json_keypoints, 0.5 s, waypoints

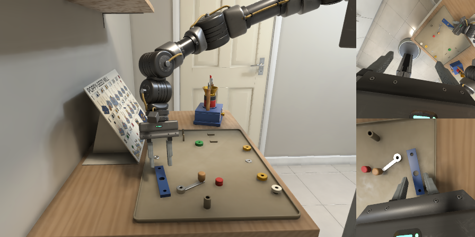R 615 -353 922, 11 32 -94, 94 -33 0, 41. L 455 -49 1431, 0 0 -100, 0 -100 0, 110. Base. Camera 876 193 1275, -48 -81 -34, -86 51 -1
{"right": {"points": [601.6, -391.5, 1035.1, 586.4, -342.7, 922.3, 644.0, -362.7, 922.4]}, "left": {"points": [455.1, -48.8, 1551.3, 455.0, -113.7, 1431.2, 454.9, 16.3, 1431.3]}, "base": [0.0, 0.0, 0.000]}

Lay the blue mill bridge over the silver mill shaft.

{"right": {"points": [607.6, -377.4, 993.9, 592.5, -328.6, 881.1, 650.0, -348.5, 881.2]}, "left": {"points": [454.5, -49.3, 1551.4, 454.6, -114.2, 1431.3, 454.4, 15.8, 1431.5]}, "base": [-0.2, 0.0, 0.000]}
